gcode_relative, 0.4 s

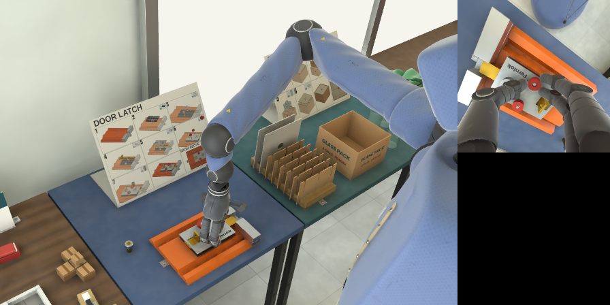R 607 -89 58, 0 -1 -100, -19 98 -1, 21, tips 0 -23 176, 15 21 178, -15 20 178. Base. Camera 73 861 1283, 37 -68 -64, -85 -52 7

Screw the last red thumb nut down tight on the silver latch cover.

G91 G1 X-0.1 Y-0.1 Z14.5 A0.0 B0.0 C0.0 S22.3
M100 (index) 0.0 1.1 0.1
